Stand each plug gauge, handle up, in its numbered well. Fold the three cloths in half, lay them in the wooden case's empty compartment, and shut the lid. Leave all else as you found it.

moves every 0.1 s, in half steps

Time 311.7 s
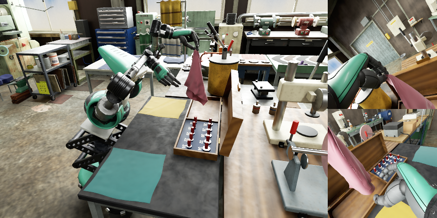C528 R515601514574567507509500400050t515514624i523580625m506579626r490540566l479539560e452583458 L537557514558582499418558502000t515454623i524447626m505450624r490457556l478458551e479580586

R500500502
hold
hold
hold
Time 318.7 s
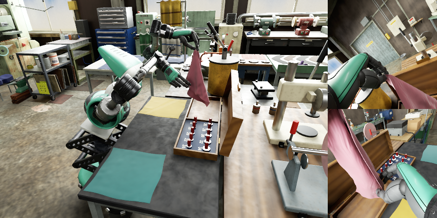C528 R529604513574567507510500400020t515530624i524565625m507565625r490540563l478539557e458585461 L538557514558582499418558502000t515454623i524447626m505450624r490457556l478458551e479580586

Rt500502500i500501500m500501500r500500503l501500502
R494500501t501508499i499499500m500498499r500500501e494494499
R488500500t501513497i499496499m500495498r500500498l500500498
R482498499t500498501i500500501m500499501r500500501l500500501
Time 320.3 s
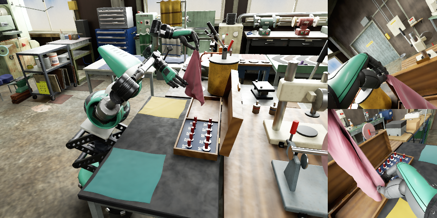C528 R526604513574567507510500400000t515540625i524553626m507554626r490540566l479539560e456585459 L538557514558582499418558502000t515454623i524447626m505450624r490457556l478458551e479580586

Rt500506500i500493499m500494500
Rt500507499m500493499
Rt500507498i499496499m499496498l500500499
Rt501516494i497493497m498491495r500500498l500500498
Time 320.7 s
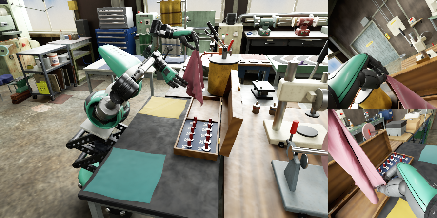C528 R526604513574567507510500400000t515538626i525549625m507553627r490540566l478539560e456585459 L538557514558582499418558502000t515454623i524447626m505450624r490457556l478458551e479580586

Rt502523492i496490496m498488494r500500497l501500497
Rt502524492m499488494
Rr500500497l501501497
Rr500500497
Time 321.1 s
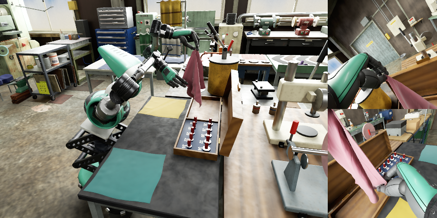C528 R526604513574567507510500400000t514540626i524549625m507553627r490540564l479539557e456585459 L538557514558582499418558502000t515454623i524447626m505450624r490457556l478458551e479580586

Rr500500497l500500498
Rr500500497l500500498
Rt502523491l500500498
Rr500501497l500501498
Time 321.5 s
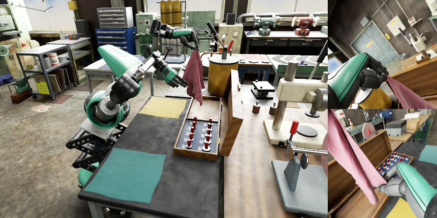C528 R526604513574567507510500400000t515540626i524550626m507553627r490540560l479540554e456585459 L538557514558582499418558502000t515454623i524447626m505450624r490457556l478458551e479580586

Rl500501498
hold
Rr499501498l500501498
hold
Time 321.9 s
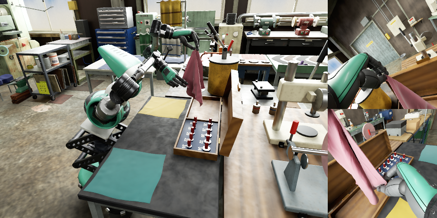C528 R526604513574567507510500400000t515540626i524549625m507553627r490541557l478541552e456585459 L538557514558582499418558502000t515454623i524447626m505450624r490457556l478458551e479580586

hold
Rr500502499
hold
hold
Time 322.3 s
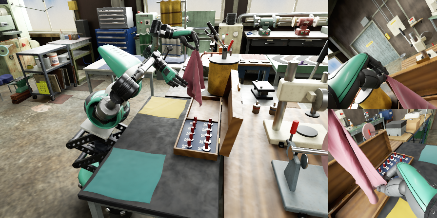C528 R526604513574567507510500400000t515540626i524549625m507553627r490543556l478542551e456585459 L538557514558582499418558502000t515454623i524447626m505450624r490457556l478458551e479580586

hold
R500496500498498500500 L498500502
R502494500496496501500 L501502504500502500500
R504492497494494503500 L503500508500502502500
R504494497492492503500 L504498512500502502500
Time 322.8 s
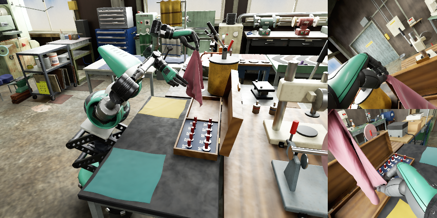C528 R526603513573568507512497401000t515540626i524549625m507553627r490543556l478542551e456585459 L538557515557582498418557503000t515454623i524447626m505450624r490457556l478458551e479580587

R503492493490488504500 L504498513500504502500
R503490491488486504500 L507500515501506504500
R504488489485482507500 L510500521501506504500
R504488489483480507500 L512500524503506504500
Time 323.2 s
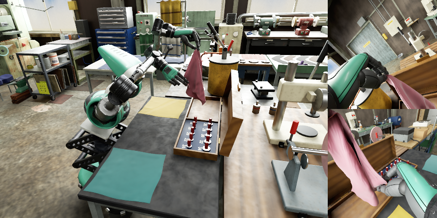C528 R527601511569572508523489403000t515540626i524549625m507553627r490543556l478542551e454585457 L539557518555583497417555506000t515454622i524447626m505450625r490457556l478458551e481581591

R506486487481478507500e499516480 L512502526503508506500
R508482485479476508500e498518478 L513504528503508506500
R509482482479476510500e494514479 L513506532501508506500
R507480483479476510500e494514479 L513508532501508506500
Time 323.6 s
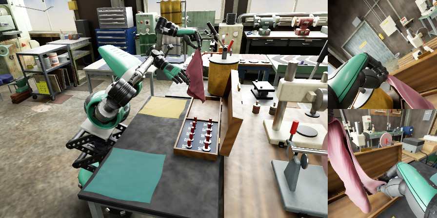C528 R529598508563577509540478411000t514540626i524549625m507553627r490543556l478542551e453588452 L542558524552585495415552512000t515454622i524447626m505450625r490457556l478458551e484583596

R507478483479476510500e498518478 L512512535503508506500
R509478482479476508500e499516482 L511516533503508506500
R509476480479476508500e499518482 L511518533503508504500e524524533
R509476482479474510500e504518485 L511522533501508506500
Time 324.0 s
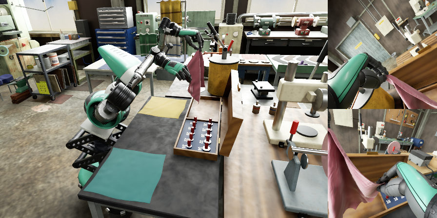C528 R530594504556582507557468424000t514540626i524549625m507553627r490543556l478542551e453591448 L545562531549587494415549518000t515454622i524447626m505449625r490457556l478458551e488586604

R512476484479474510500e502514489 L511526531501508506500
R512474488479474508500 L509526529503508506500
R513476490479476508500e504508497 L507528527503508506500
R513476490479476510500e510510500 L506528523503508506500
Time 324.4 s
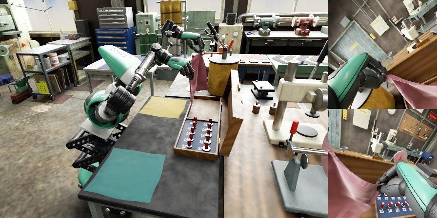C528 R532589501549587504572462442000t514540626i524549625m507553627r490543556l478542551e453594446 L547567538545589492414545524000t515454622i524447626m505449625r490457556l478458551e491591611

R515478493477476510500e511506502 L508530521503508506500
R515478495479476508500 L507530519501510506500
R514480498481476507500 L505528517501508506500
R512484500481478507500e511504506 L505528515503508506500
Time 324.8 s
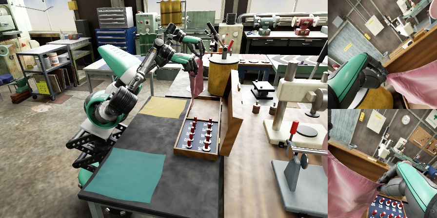C528 R535585499542591498583460462000t514540626i524549625m507553627r490543556l478542551e455594447 L548574542541591491414541530000t515454622i524447626m505449625r490457556l478458551e493596617

R510486500483480507500e518508509 L506524511503506504500
R510490500485482507500e513506508 L506520509501506504500
R508490501488486504500 L503516508501506504500
R507492503490488504500 L501514506
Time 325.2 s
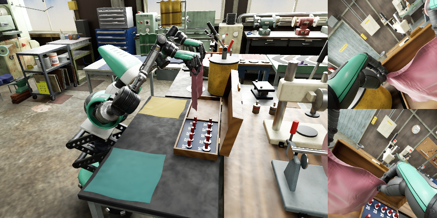C528 R538582499538592493589461477000t514540626i524549625m507553627r490543556l478542551e458595449 L549579544537592490414539534000t514454622i524447626m505449625r490457556l478458551e494599620

R505492503490490504500 L501510506500504502500
R504496501492492503500 L501508506
R502496502494494501500 L500506502500502502500
R502498500496496501500 L500504500
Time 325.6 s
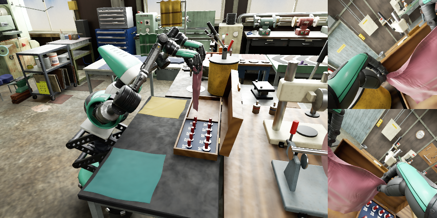C528 R539582499537593490591462486000t514540626i524549625m507553627r490543556l478542551e458595450 L550581545536593489415537536000t514454622i524447626m505449625r490457556l478458551e495601622

hold
hold
hold
hold
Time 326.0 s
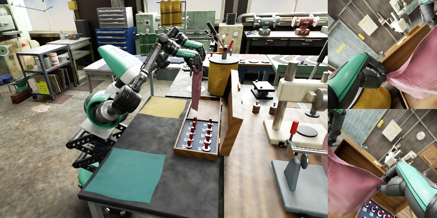C528 R539581499537592489592462487000t514540626i524549625m507553627r490543556l478542551e458595450 L550581545536593490415537536000t514454622i524447626m505449625r490457556l478458551e495601622

hold
hold
hold
hold
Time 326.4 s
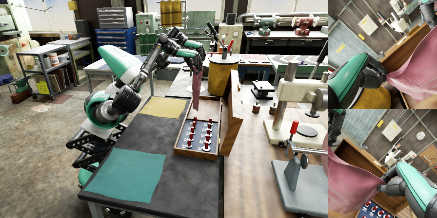C528 R539581499537592489592462486000t514540626i524549625m507553627r490543556l478542551e458595450 L550581545536593490415537536000t514454622i524447626m505449625r490457556l478458551e495601622

R498502502 L498502502
R496508503500498502500 L497504507
R495514505 L498508511502500502500
R493520507500500502500 L498512512
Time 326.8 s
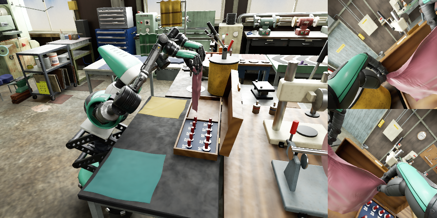C528 R538583500536593490592463487000t514540626i524549625m507553627r490543556l478542551e458595450 L550582546536593490415537536000t514454622i524447626m505449625r490457556l478458551e495601623

R493526507501500504500 L498516514500500502500
R495530505 L498518514500500502500
R497532505503500504500 L500522512501500504500
R500534502503500506500 L501526508503502504500
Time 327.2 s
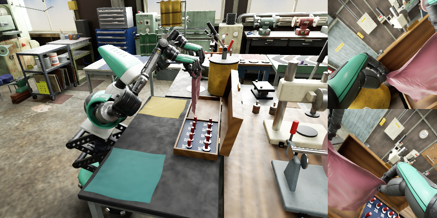C528 R537590501534594491593465487000t514540626i524549625m507553627r490543556l478542551e459598448 L549587549534594491414535537000t514454622i524447626m505449625r490457556l478458551e495604626

R506534501501500506500 L508530501503502506500
R514534498501500506500 L516532497501500506500
R521534494501500506500 L521532494501500506500
R525532492503500506500e504508497 L523532494501500506500
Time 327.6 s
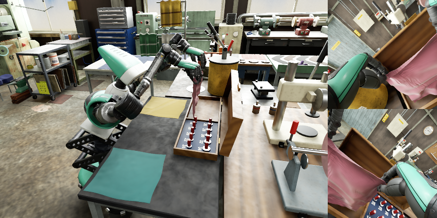C528 R540597501530595492594469487000t514540626i524549625m507553627r490543556l478542551e460601447 L552593548530595492413531538000t514454622i524447626m505449625r490457556l478458551e496607627

R525530492503500506500 L525530492503500506500
R525528492501500506500 L525528494503500506500
R527528493501500508500 L527528491501500506500
R529528493501500508500 L529528493501500506500
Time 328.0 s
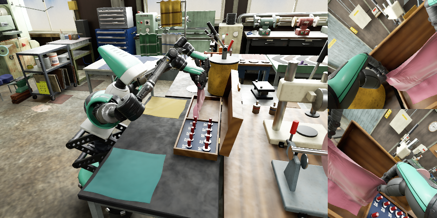C528 R546604499525597493596474486000t514540626i524549625m507553627r490543556l478542551e462603447 L558600547526596493411526538000t514454622i524447626m505449625r490457556l478458551e498610624

R529528491503500506500 L529528493503500506500
R527526491503500506500 L527526491503500506500e508504485
R527528491501500506500 L527526491501500508500e506502485
R527528493501500506500 L527528493501500508500e506504485
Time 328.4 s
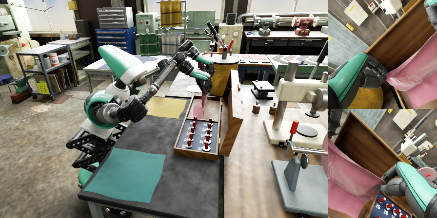C528 R552610497520598494597480486000t514540626i524549625m507553627r490543556l478542551e465605449 L564606545521598495410521539000t514454622i524447626m505449625r490457556l478458551e500611621

R527528493501500506500 L527528493501500506500
R527528493503500506500 L525528492501500506500
R523526494503500506500 L523526494503500506500
R521524492501500506500 L521526494503500504500
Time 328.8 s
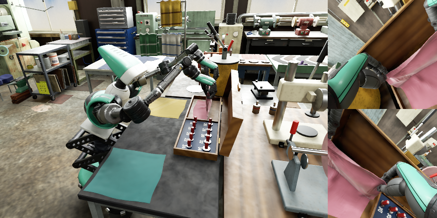C528 R557616496515599496598485485000t514540626i524549625m507553627r490543556l478542551e468608450 L570612544516599496409516539000t514454622i524447626m505448625r490457556l478458551e501612617

R519522493501500504500 L519522495501498504500
R517520495501500504500 L517518495501498504500
R516518497 L515516495501500504500
R514514498500500502500 L514514498
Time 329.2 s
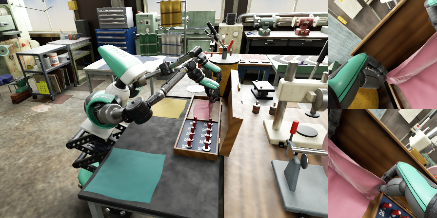C528 R561621495512599497598488485000t514540626i524549625m507553627r490543556l478542551e470610452 L574616543512599497409513538000t514454622i524447626m505448625r490457556l478458551e502614614

R510510496500500502500 L510512496500500502500
R508508497500500502500 L508508497500500502500
R506506499502500502500 L506506497
R504504499 L504504499500500502500
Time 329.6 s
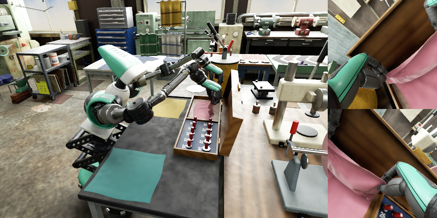C528 R563623494510599497598490485000t514540626i524549625m507553627r490543556l478542551e471611453 L576619542511599497408511539000t514454622i524447626m505448625r490457556l478458551e503615612

hold
hold
R498498500
hold
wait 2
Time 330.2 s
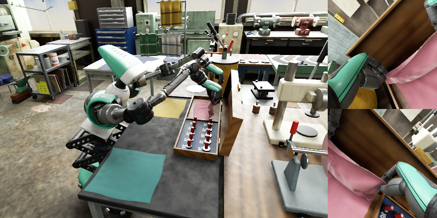C528 R563623494510599498598490485000t514540626i524549625m507553627r490543556l478542551e471611453 L576619542510599497408510539000t514454622i524447626m505448625r490457556l478458551e503615612

R496500501 L496498503
R492500501498500502500 L492500503
R488500504 L488500504500500502500
R487500506500500502500 L485502505
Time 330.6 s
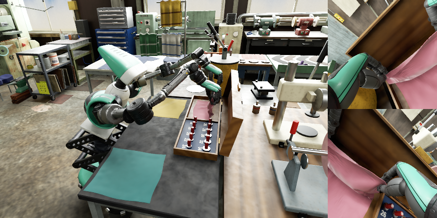C528 R562624495509600497598490485000t514540626i524549625m507553627r490543556l478542551e471611452 L574619542510600497408510539000t514454622i524447626m505448625r490457556l478458551e503615613

R483502505 L479502508500500502500
R478504504501500504500e490498491 L475506508
R477506506e490498489 L473508509501500504500
R475508508501500504500e490498489 L473510509503500506500e495500519
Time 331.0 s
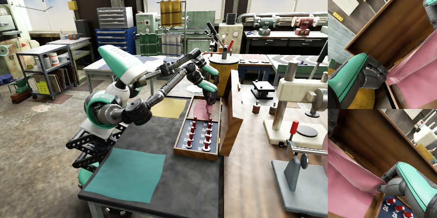C528 R558624496508600498599492485000t514540626i524549625m507553627r490543556l478542551e469611450 L570621544508600498408509539000t514454622i524447626m505448625r490457556l478458551e502616617

R475514508501500504500 L473514509
R475514508501500504500 L471514509501500504500
R477518508501500504500 L471520509
R479520508501500504500 L475524508501500504500
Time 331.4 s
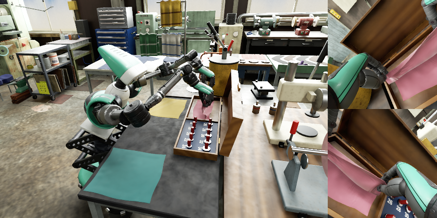C528 R552629498505600498599495485000t514540626i524549625m507553627r490543556l478542551e468612448 L563625546506600499408506538000t514454622i524447626m505448625r490457556l478458551e501618622

R481522505501500504500 L477526508
R481522507 L479526508501500504500
R483522507500500502500 L481526507501500504500
R485524505501500504500 L483528507501500504500
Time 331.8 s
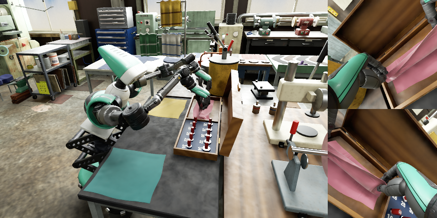C528 R548634499503600498599497485000t514540626i524549625m507553627r490543556l478542551e466614446 L559631548503600499408503538000t514454622i524447626m505448625r490457556l478458551e501621626

R486524502 L485528505
R487524504501500504500 L485530505501500504500
R488522504 L487528504
R488522504 L488526504
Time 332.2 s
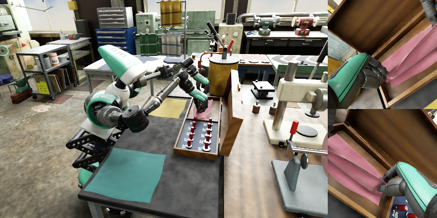C528 R546639500501600499599499485000t514540626i524549625m507553627r490543556l478542551e466616444 L556637549501600499408502538000t514454622i524447626m505448625r490457556l478458551e500624629

R492520501500500502500 L490524502502500502500
R494516501 L492520501e497500507
R494512501 L496518501500500502500
R494510501 L496514501
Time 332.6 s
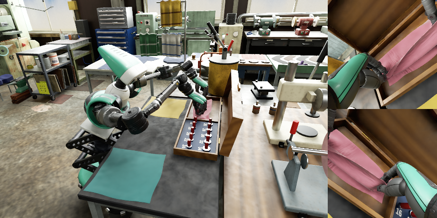C528 R544642500500600499599500485000t514540626i524549625m507553627r490543556l478542551e465617443 L555642549500600500408500538000t514454622i524447626m505448625r490457556l478458551e500625631

R496508501 L496510501
R500506500502500502500 L498506500
R500502500
R500500500500500500500
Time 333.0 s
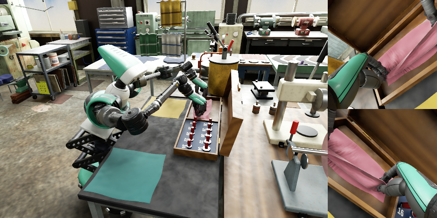C528 R544643500499600500599501485000t514540626i524549625m507553627r490543556l478542551e465618443 L554643549500600500408500538000t514454622i524447626m505448625r490457556l478458551e500626632

hold
hold
R500496500 L500498500
R500492500 L500494500
R500486498500500498500 L500488500
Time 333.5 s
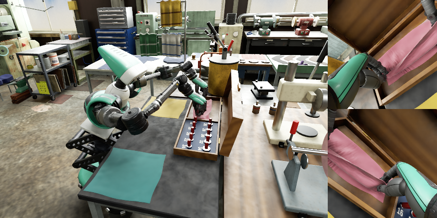C528 R544643500499600500599500485000t514540626i524549625m507553627r490543556l478542551e465618443 L554642549500600500408500538000t514454622i524447626m505448625r490457556l478458551e500626632

R500482498 L500480500500500498500
R500478500499500496500e494486499 L502474498499502496500
R500474500499500496500 L504470497499502496500
R504468497499500496500 L506466497499500496500
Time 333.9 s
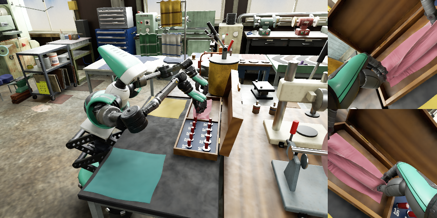C528 R545638500502600499599498485000t514540626i524549625m507553627r490543556l478542551e465615443 L555637549502600500408502539000t514454622i524447626m505448625r490457556l478458551e500624631

R506468497499500496500 L508464497499500496500
R508466497499500494500 L512462496499500496500
R510464496497500494500 L513460496497500494500
R512464496497500492500 L515460493497500492500
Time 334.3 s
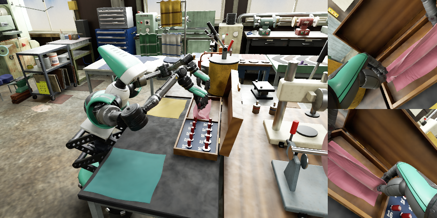C528 R547631499505600498599494485000t514540626i524549625m507553627r490543556l478542551e465613445 L557629548505600499408505539000t514454622i524447626m505448625r490457556l478458551e500621628

R512464496498500490500 L517462495498500490500
R515464493498500488500 L521460492498500490500
R521464492496500488500 L523460492496500488500
R525466494496500488500 L529464491496500487500
